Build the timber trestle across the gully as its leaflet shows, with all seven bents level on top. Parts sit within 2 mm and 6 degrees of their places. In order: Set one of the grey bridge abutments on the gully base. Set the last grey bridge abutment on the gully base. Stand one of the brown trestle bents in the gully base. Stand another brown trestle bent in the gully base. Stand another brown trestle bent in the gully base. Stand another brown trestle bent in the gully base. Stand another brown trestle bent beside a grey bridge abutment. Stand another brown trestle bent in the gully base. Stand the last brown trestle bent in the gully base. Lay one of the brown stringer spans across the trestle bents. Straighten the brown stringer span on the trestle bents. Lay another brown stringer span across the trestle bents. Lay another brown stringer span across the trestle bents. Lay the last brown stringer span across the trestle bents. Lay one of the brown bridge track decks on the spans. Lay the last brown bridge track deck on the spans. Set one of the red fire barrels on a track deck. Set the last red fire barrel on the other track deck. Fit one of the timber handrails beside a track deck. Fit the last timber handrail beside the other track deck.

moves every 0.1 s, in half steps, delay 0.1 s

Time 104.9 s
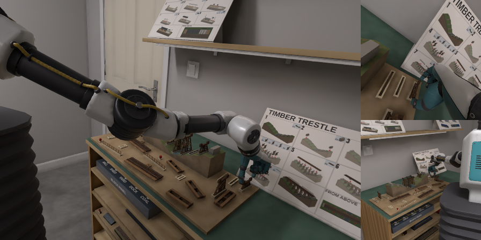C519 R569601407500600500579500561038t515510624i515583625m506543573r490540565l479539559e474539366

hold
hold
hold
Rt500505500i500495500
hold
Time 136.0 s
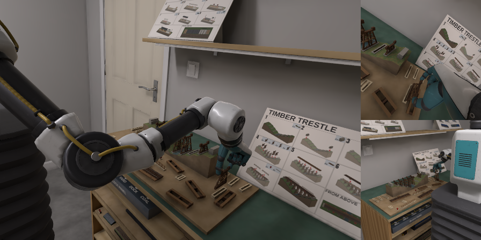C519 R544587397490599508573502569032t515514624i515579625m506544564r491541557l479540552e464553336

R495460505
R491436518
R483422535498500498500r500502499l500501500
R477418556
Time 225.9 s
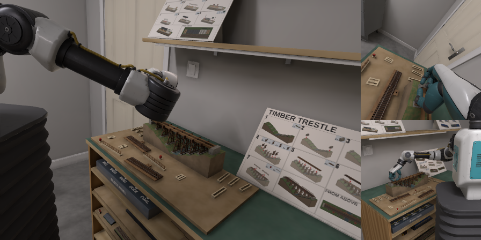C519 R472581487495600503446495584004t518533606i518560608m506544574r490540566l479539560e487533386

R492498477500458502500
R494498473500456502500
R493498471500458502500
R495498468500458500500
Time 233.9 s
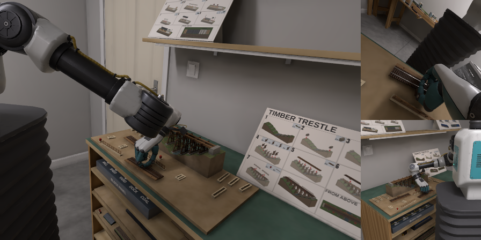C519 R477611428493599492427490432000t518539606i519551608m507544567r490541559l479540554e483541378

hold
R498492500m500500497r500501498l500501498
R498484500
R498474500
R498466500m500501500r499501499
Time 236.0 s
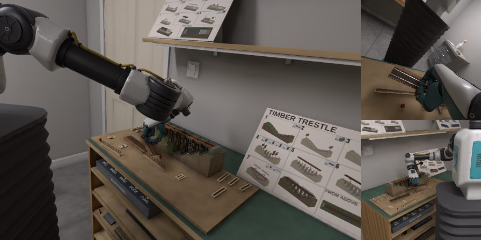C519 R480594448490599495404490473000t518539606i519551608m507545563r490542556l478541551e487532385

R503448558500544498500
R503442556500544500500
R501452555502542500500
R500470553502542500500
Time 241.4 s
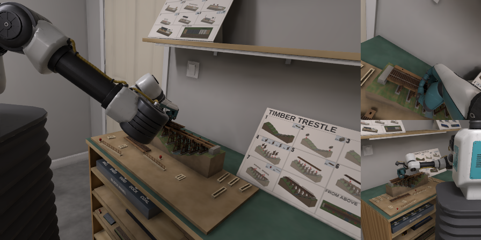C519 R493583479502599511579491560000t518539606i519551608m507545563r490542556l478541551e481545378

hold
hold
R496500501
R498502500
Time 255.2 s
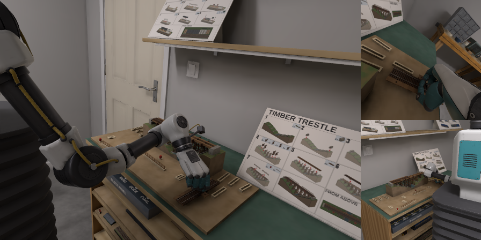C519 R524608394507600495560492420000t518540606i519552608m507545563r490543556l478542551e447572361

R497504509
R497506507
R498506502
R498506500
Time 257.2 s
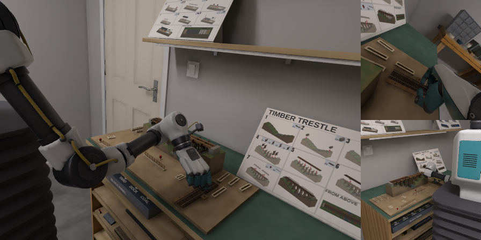C519 R525607396508600497564492424004t518533606i518561608m507543572r490540563l478540556e447572360

R505486507500460500500r500500502l500500502
R505488507500458500500
R505488505500458498500r500501501
R503490506500458498500l500500501
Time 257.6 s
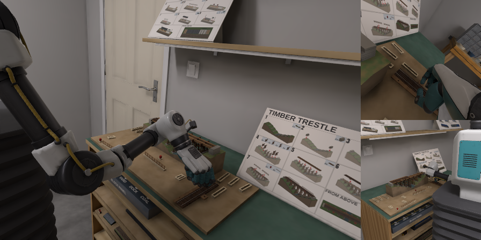C519 R526605397508600499581493442005t518533606i518561608m507543574r490540565l478540558e447572354

R501490504500458500500
R501492504500458500500l501499501
R501494504500458500500
R501494504500458500500
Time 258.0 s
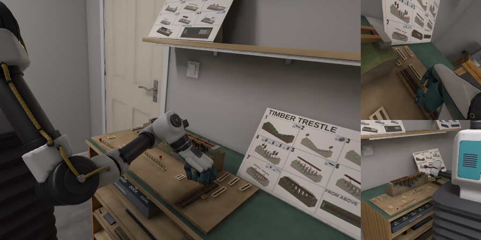C519 R527604398509600501594492468005t518533606i518561608m507543574r490540566l478539559e448570344

R498494502500458500500
R498494502500458500500
R498496502500458500500
R496496503500458498500
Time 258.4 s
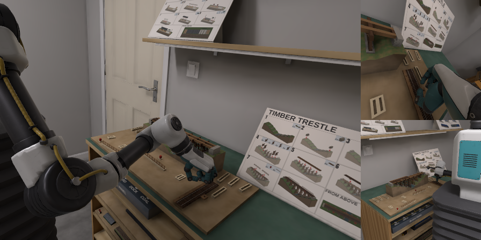C519 R527603398508600503600492495005t518533606i518561608m507543574r490540566l479539560e450566333

R496496503500458498500
R497496505502458500500
R497496505500458500500
R495498505500458500500
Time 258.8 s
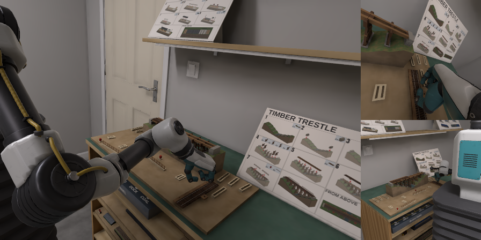C519 R527603399508600505597491524005t518533606i518561608m507543574r490540566l479539560e455558322

R493496505500458500500
R493496507500458500500
R493496507500458500500
R493498507502458500500
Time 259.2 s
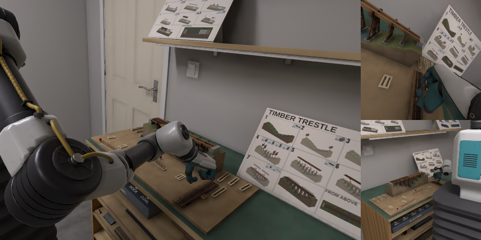C519 R526603400506600506586491550005t518533606i518561608m507543574r490540566l479539560e460547315

R493498507502458500500
R493498507500458500500
R493496507500458500500
R493496507500458500500
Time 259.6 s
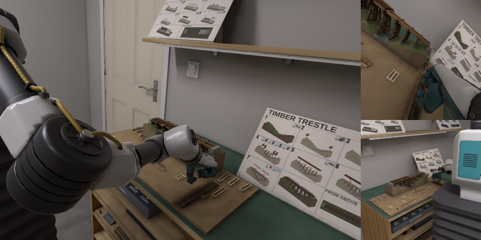C519 R524603401505600508568491572005t518533606i518561608m507543574r490540566l479539560e465538312

R493496507500458500500
R493496507500458500500
R495496505500458500500
R494498503500456500500
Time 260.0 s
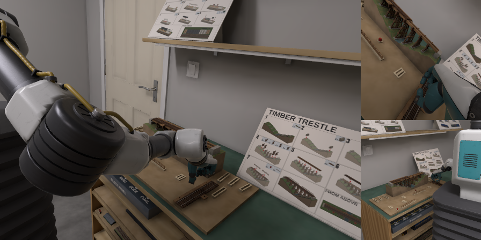C519 R523603402502600509546491588005t518533606i518561608m507543574r490540566l479539560e469532313

R494498503500456500500
R494496501500456500500
R496496501500458500500
R498496498500458500500
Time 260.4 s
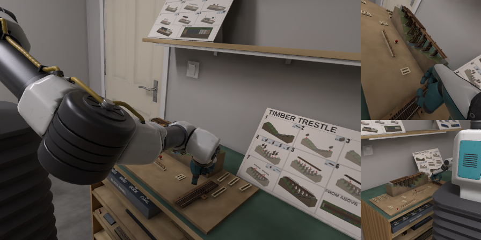C519 R523603402500600509519491598005t518533606i518561608m507543574r490540566l479539560e472530316

R498496498500456500500
R501496494500456500500
R503498491502456500500
R504498487502458498500
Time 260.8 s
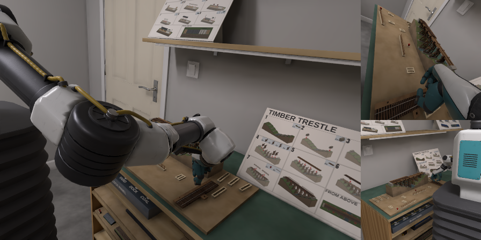C519 R523603402497600509490490599005t518533606i518561608m507543574r490540566l479539560e472535322

R506498485500458498500
R509498482500458500500
R511498478500458500500
R512498476500458500500
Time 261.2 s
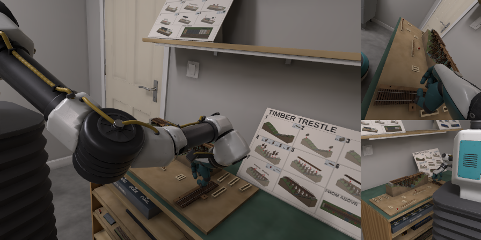C519 R525603399495599509463490592005t518533606i518561608m507543574r490540566l479539560e473541331

R510498476498464500500
R507498481498472500500
R504504487498482500500
R501510492
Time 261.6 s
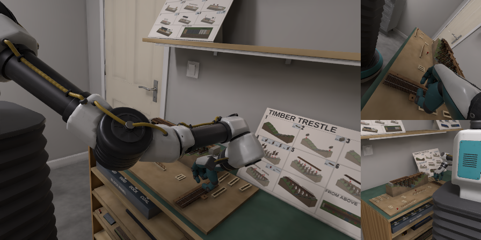C519 R527604395493599508442489581005t518533606i518561608m507543574r490540566l479539560e476543343

R498508498500496500500
R496502499
R496496501500500498500
hold
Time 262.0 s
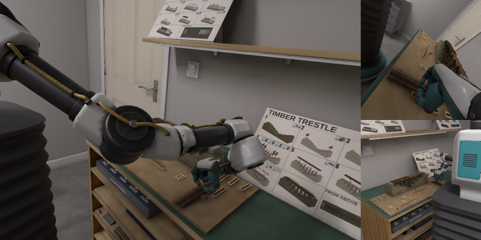C519 R528606394492599508438489578005t518533606i518561608m507543574r490540566l479539560e476543347

hold
R496496499
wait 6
R494496499
hold
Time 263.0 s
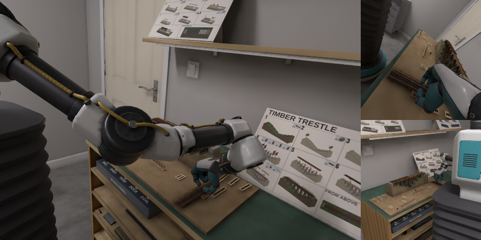C519 R528606394493599508438489578005t518533606i518561608m507543574r490540566l479539560e476543347

hold
hold
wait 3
R496506499
R498516498
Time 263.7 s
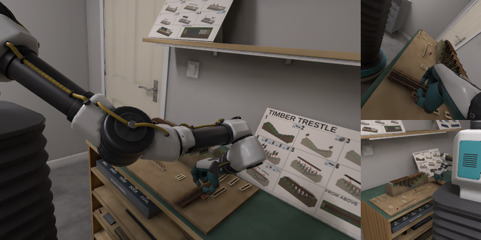C519 R527606394493599508438490578005t518533606i518561608m507543574r490540566l479539560e476543346

R496524499
R496520501
R496512501
R496502501
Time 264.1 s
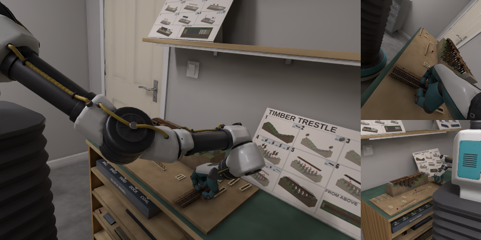C519 R528611393493599508438489578005t518533606i518561608m507543574r490540566l479539560e476544349

hold
hold
hold
R496496499
R496498499
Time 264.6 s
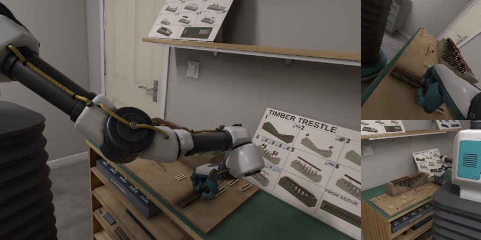C519 R528611393493599508438489578005t518533606i518561608m507543574r490540566l479539560e476545350

hold
R496498501
hold
Rt500504500i501495500
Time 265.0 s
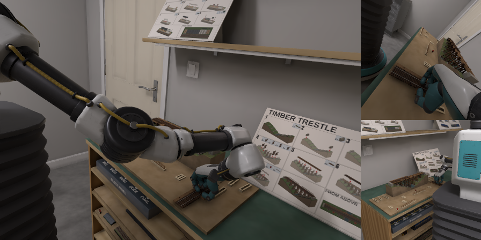C519 R528611393493599508438489578004t518533606i518561608m507543574r490540566l479539560e476545350

hold
Ri501495500
Rt500502500i500495500
R494498499i500495500
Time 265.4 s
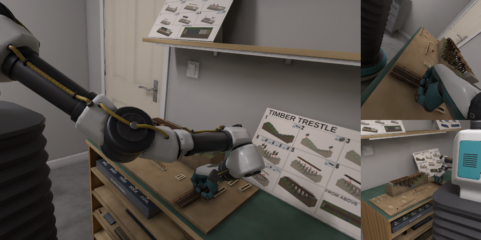C519 R528611393493599508438489578000t518537606i519556608m507543574r490540566l479539560e476545351

Rt500502501
Rt500502500
Rt500504500i500501500
Rt500504500
Rt500500499i500499500
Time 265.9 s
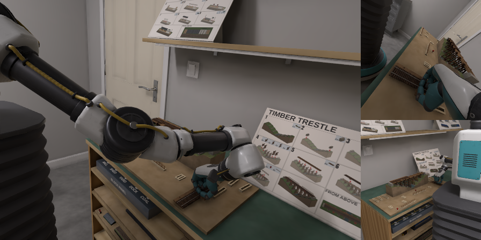C519 R527611393493599508438489578000t518539606i519552608m507543574r490540566l479539560e476545350

R496496501t501501498i501496498m500500499r500500499l500500499
Rt501504497i501494497m500500497r500500497l500500497
Rl501500497
R496498501m500500497r500500497
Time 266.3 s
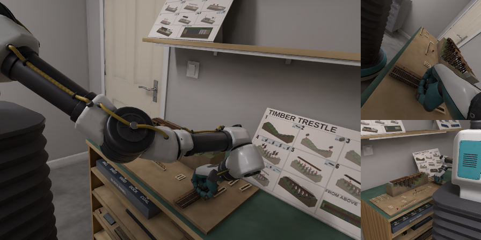C519 R528611393493599508438489578000t518540606i519552607m507543572r490540565l479539558e476545351

Rm500500497r500500497l501501497
Rm500500497
Rm500500497r500500497l500500498
Rm500500497r500500497l500500498
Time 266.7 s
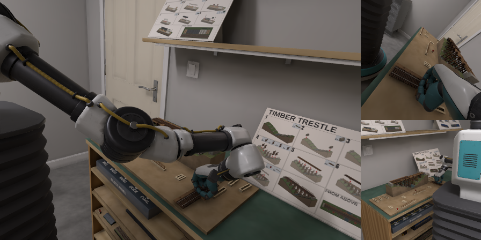C519 R528611393493599508438490578000t518540606i519552607m507544569r490540561l479540555e476545351

hold
R496496499m500500497r500501498l500501498
R494490499
R494482499
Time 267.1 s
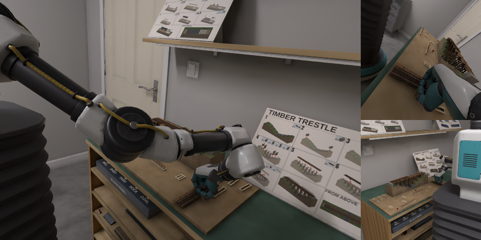C519 R528611393493599508438489578000t518540606i519552607m507544565r491540558l479540552e476545351

R496472501i501495497m500501499r499501499l500501499
R496466501
R496460501
R496458499r500501499
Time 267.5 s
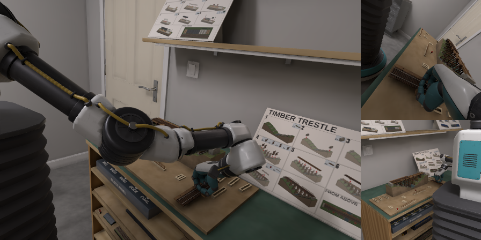C519 R528608394493599508438490578000t518540606i519552607m507545563r490542557l478541551e476544347

R496470499
hold
hold
hold
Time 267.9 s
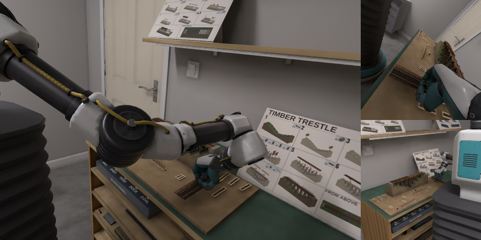C519 R528602393493599508438490578000t518540606i519552607m507545563r490542556l478541551e476542344

B498503504
B491510515
B482520531
B473530545
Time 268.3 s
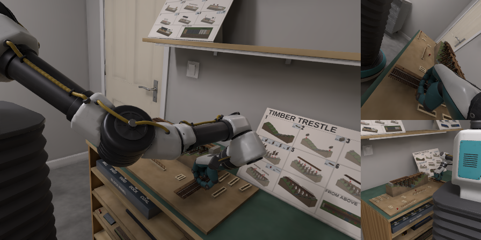C519 R526603396492599508437489577000t518540606i519552607m507545563r490542556l478541551e475542345

B468535553
B467536555
B469535553
B474529545
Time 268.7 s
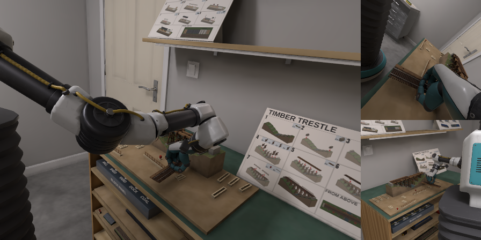C519 R502602415492599506426490567000t518540606i519552607m507545563r490542556l478541551e460542356

B482520531
B492509515
hold
hold
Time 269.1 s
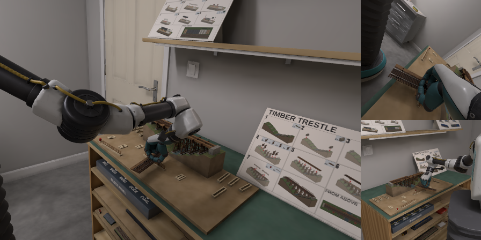C519 R485602425491599506420490559000t518540606i519552607m507545563r490542556l478541551e450542365

hold
hold
hold
hold
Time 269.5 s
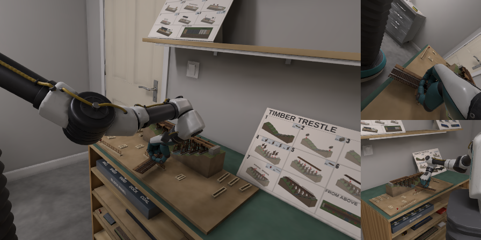C519 R487603426491599505420489559000t518540606i519552607m507545563r490542556l478541551e450542365

hold
hold
hold
hold
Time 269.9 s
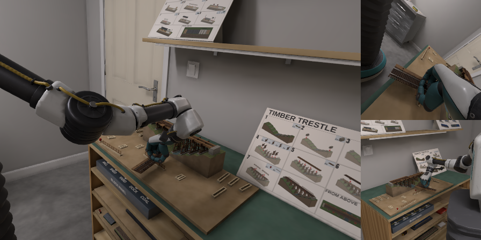C519 R487603425491599506420490560000t518540606i519552607m507545563r490542556l478541551e450542364

R496476501500502500500
R500456500500506500500
R509436505500518500500
R517430507500530500500
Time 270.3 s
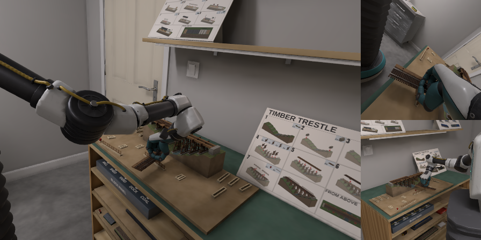C519 R487599426491599505421490561000t518540606i519552607m507545563r490542556l478541551e451541362

R524436510500538500500
R527446514500542500500
R527456516500542500500
R527462516500542500500
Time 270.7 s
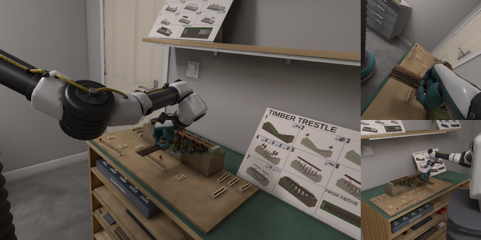C519 R492588428493599507437490577000t518540606i519552607m507545563r490542556l478541551e455533355

R527468514500542500500
R527470514500544500500
R527474514500544500500
R527476514500544500500
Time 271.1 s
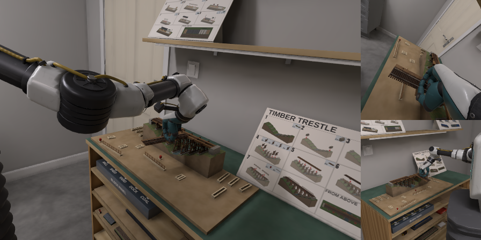C519 R498582431494599508462490592000t518540606i519552607m507545563r490542556l478541551e456527349

R527480516500542500500
R527480516500542498500
R527484516500542498500
R527484514500544500500
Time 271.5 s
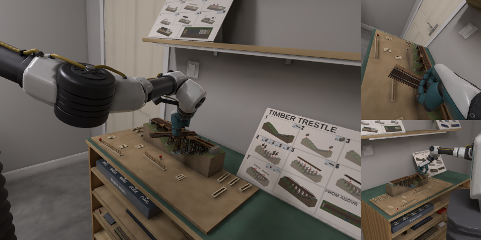C519 R503578434496600509490491599000t518540606i519552607m507545563r490542556l478541551e457524346

R525486514500544500500
R527488514500544500500
R525490516500542500500
R527490516500542500500
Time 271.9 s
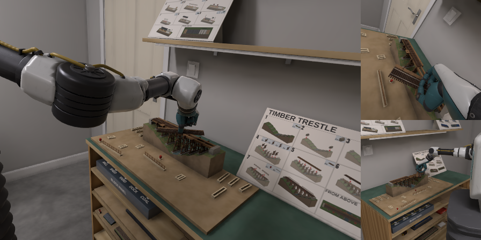C519 R509576437499600509518491598000t518540606i519552607m507545563r490542556l478541551e457524346

R527492516500542500500
R527494516500544500500
R527498516500544500500
R527500516500544500500
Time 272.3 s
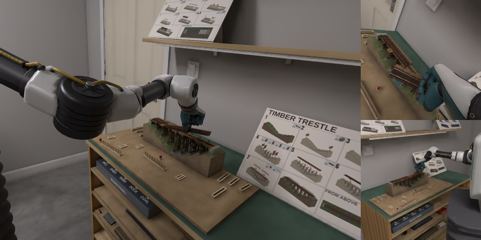C519 R515575440501600509546491589000t518540606i519552607m507545563r490542556l478541551e455532350

R527502516500542500500
R525506514500542500500
R522512513500538500500
R518516511498532498500
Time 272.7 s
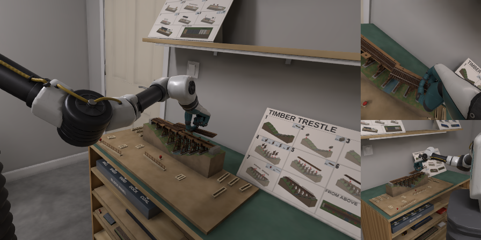C519 R521576443503600509569492572000t518540606i519552607m507545563r490542556l478541551e451541360

R511522506498520498500
R505524503500510498500
R500518500
hold
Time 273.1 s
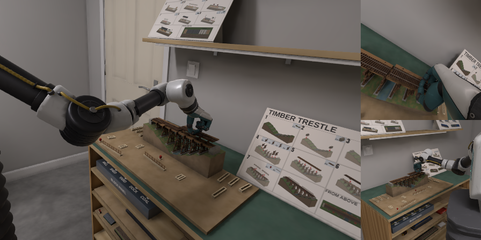C519 R524581445504600508579492560000t518540606i519552607m507545563r490542556l478541551e447546368

hold
hold
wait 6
R496496501
R497500505502500502500
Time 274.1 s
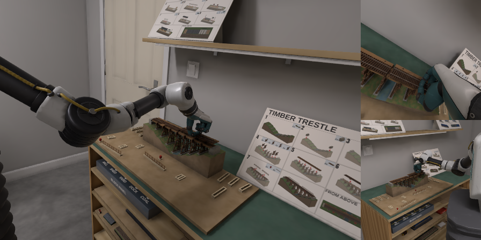C519 R524582445504600508579492560000t518540606i519552607m507545563r490542556l478541551e447546368

R497502507
R497502507504498501500
hold
R496500501
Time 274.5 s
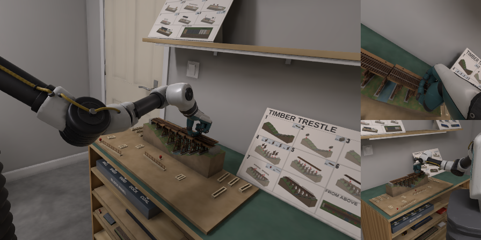C519 R524583446504599509579492560000t518540606i519552607m507545563r490542556l478541551e446547370

R496500499
R496502499
R498502498
R498502498
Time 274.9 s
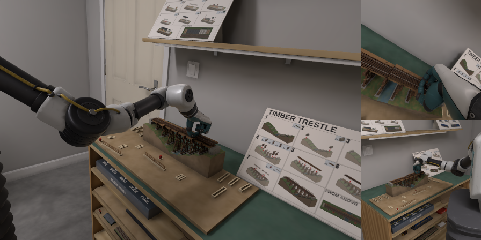C519 R524584447503599510579491561000t518540606i519552607m507545563r490542556l478541551e446547370

R496500499
R496500499
R496502499
R496502499
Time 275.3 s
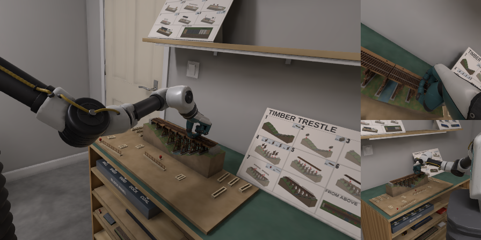C519 R524585446503599510579491561000t518540606i519552607m507545563r490542556l478541551e446547370

hold
hold
hold
R498496500500502500500
R498496500502504502500
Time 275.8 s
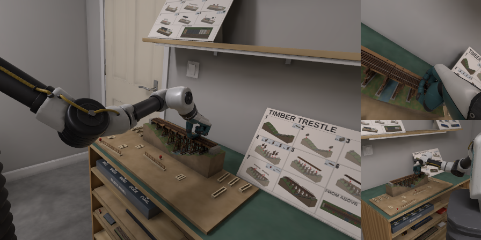C519 R524586446503599510579491561000t518540606i519552607m507545563r490542556l478541551e446548370

hold
R498498498
hold
R498500498
